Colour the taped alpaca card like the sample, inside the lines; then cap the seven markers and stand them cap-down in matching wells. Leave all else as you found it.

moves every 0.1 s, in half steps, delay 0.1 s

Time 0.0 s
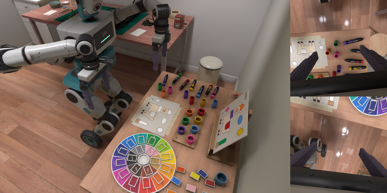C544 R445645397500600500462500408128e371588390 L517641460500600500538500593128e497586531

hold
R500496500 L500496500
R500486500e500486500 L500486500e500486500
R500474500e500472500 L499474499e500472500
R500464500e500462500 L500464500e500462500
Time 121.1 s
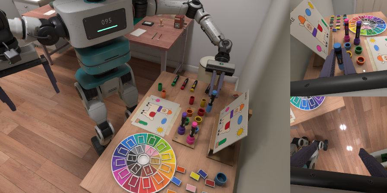C544 R406606356500600500419500441128e339549389 L574650398468552420407499537019e566590517

L441482432499508499500
L441486432500508500500
L443494433500508500500
L447506438500508500500
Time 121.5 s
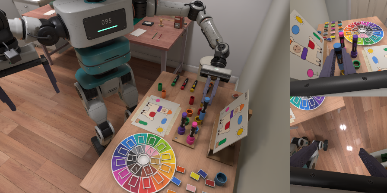C544 R406606356500600500419500441128e339549389 L562647385463552423410500543019e567590508

L463516455
L478522477500502500500
L492516491
hold
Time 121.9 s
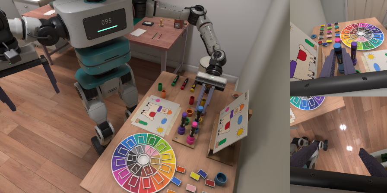C544 R406606356500600500419500441128e339549389 L555650376461552424411500546019e566592498

L500500500
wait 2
L500506500
L499512501
L499518501
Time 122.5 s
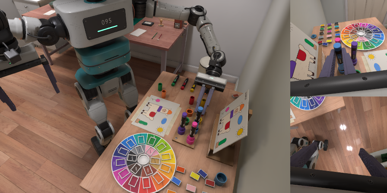C544 R406606356500600500419500441128e339549389 L555651376461552424411500545019e566593497

L500520500
L500524500
L500528500
L500524500
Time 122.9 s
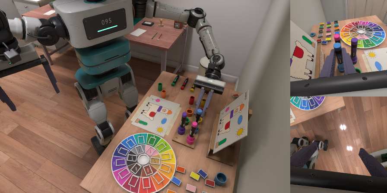C544 R406606356500600500419500441128e339549389 L555655376461552424411500546019e566596497

L500518500
L500510500
hold
hold
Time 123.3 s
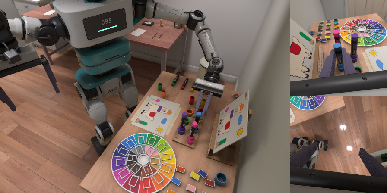C544 R406606356500600500419500441128e339549389 L555659376461551424411500545019e565598496

L500504500500500500519
hold
hold
hold
hold
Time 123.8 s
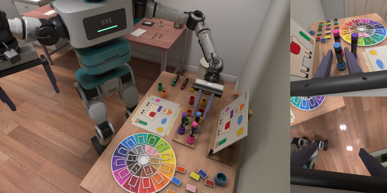C544 R406606356500600500419500441128e339549389 L555660376461551424411500545038e565598496

hold
L503494509
L508484526503500497500e506476524
L513478551509500495500e512452536
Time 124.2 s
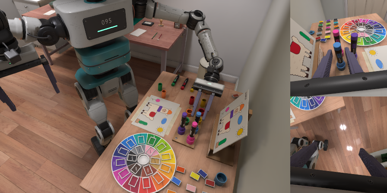C544 R406606356500600500419500441128e339549389 L555659377461552424411500545038e565598497

L510478575519500491500e511438550
L507488592529500487500
L498498600536502483500
L493508603540502481500
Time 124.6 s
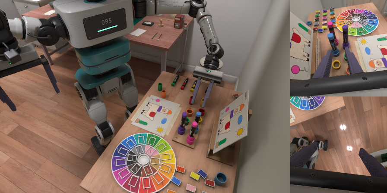C544 R406606356500600500419500441128e339549389 L557655395466566433411500545038e567585508

L488516604543500479500
L485522604545500477500e495466524
L484526603547502477500e497484517
L486530601549500476500e499490501
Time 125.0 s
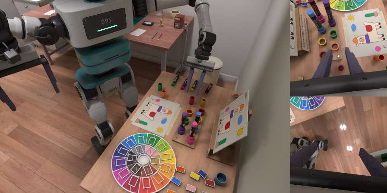C544 R406606356500600500419500441128e339549389 L554658418479588458411500546038e566574516

L484532600549500476500e500498489
L481530600549500476500e502494476
L480532598549500476500e504494463
L480532596547500475500e504504452
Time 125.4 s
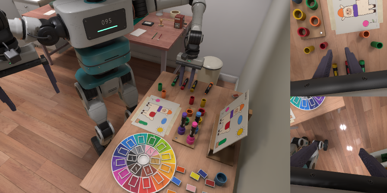C544 R406606356500600500419500441128e339549389 L550665440496600492411500545038e566573515

L479536597549502476500e505510444
L477534593547502477500e503518436
L478532587546500476500e501526428
L481528573539500480500e496528432
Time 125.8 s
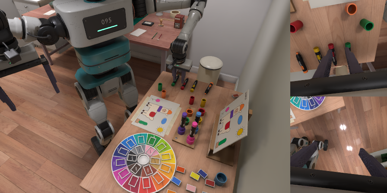C544 R406606356500600500419500441128e339549389 L545673460514595527411500546038e567575504

L486522555529500487500
L492512532517500492500
L495504513
hold
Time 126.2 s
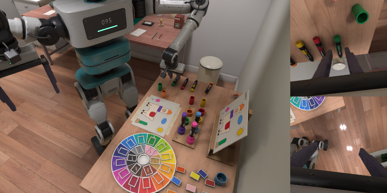C544 R406606356500600500419500441128e339549389 L542677471523587544411500546038e566580493

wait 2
L501500499
L501502499
L500516500
L499530501
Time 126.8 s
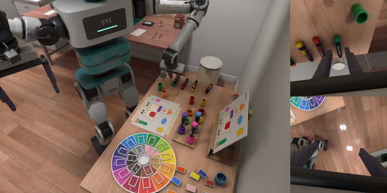C544 R406606356500600500419500441128e339549389 L542677470523587544411500546038e566581492

L500534500e497526494
L500532500e499536501
L500524500
L500514500500500500462
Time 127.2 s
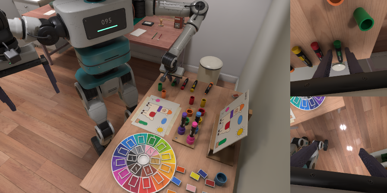C544 R406606356500600500419500441128e339549389 L542684471523587545411500546038e566587491

L500506500
L500502500
hold
hold
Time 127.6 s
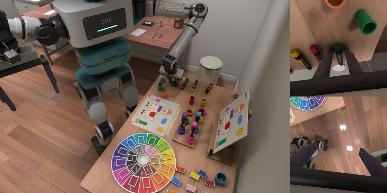C544 R406606356500600500419500441128e339549389 L542686471523587545411500546028e566587491

hold
L501498499
L503484492493502504500
L508468482483504508500
L511454471471510516500
